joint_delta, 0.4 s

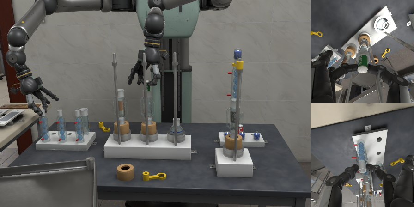R joints 95 67 -124 71 -58 30 -76, 504 -507 166, 3 34 -94, -99 11 1, 16, tips 0 -17 145, 23 101 131, 0 16 147, -23 103 129. L joints 102 8 -107 94 -65 5 42, 526 -63 280, 12 -15 -98, 71 70 -3, 17, tips 0 19 128, 23 -77 145, 0 -15 130, -23 -78 145. Torso joints 793. Base. Camera 1784 105 611, -95 -10 -31, -10 99 -3

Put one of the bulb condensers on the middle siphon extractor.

R498499500498502500500484t500523488i500492507m500467481r500493506 L485501492499512484496485t500495498i500500500m500509495r500500500
